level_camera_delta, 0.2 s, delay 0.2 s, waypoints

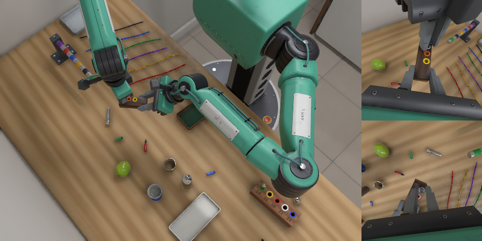R -197 1028 526, 1 100 1, -53 -1 85, 18. L -132 1051 515, -76 64 6, 8 -1 100, 31. Camera 2051, -1 92 39, 100 1 0

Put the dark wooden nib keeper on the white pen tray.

R500500500499397499500 L500500501500500500469
